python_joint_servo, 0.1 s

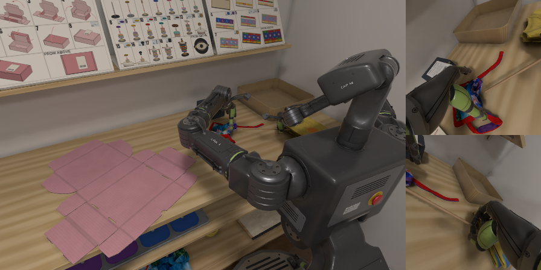R joints 104 38 -118 124 44 -96 122, 482 -210 804, 21 -16 -96, 81 -52 26, 0, tips 18 38 106, 20 52 108, 6 45 63, -10 43 56, -22 42 51. L joints 85 16 -83 67 83 -57 20, 605 -24 816, -14 -14 -98, -82 56 4, 96, tips 15 10 124, 22 -117 119, 4 -123 122, -16 -134 108, -36 -120 89. Torso joints 264. Base. Camera -291 546 1466, 75 -34 -57, -40 -91 2
right.servo_j([1.820, 0.670, -2.064, 2.162, 0.763, -1.676, 2.136])
right.gripper.move(0.000)
right.move_thumb(0.018, 0.038, 0.106)
right.move_index(0.020, 0.052, 0.108)
right.move_middle(0.006, 0.045, 0.063)
right.move_ring(-0.010, 0.043, 0.056)
right.move_little(-0.022, 0.042, 0.051)
left.servo_j([1.485, 0.276, -1.457, 1.163, 1.443, -0.987, 0.351])
left.gripper.move(0.096)
left.move_thumb(0.015, 0.010, 0.124)
left.move_index(0.022, -0.117, 0.119)
left.move_middle(0.004, -0.123, 0.122)
left.move_ring(-0.016, -0.134, 0.108)
left.move_little(-0.036, -0.120, 0.089)
torso.move(0.264)
base.move(0.000, 0.000, 0.000)

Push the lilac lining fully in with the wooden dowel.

right.servo_j([1.839, 0.687, -2.089, 2.125, 0.750, -1.635, 2.097])
right.move_thumb(0.020, 0.051, 0.098)
right.move_index(0.022, 0.039, 0.099)
left.servo_j([1.453, 0.280, -1.446, 1.155, 1.470, -0.970, 0.276])
left.move_thumb(0.015, 0.009, 0.123)
left.move_index(0.023, -0.116, 0.119)
left.move_ring(-0.015, -0.134, 0.108)
left.move_little(-0.036, -0.120, 0.088)
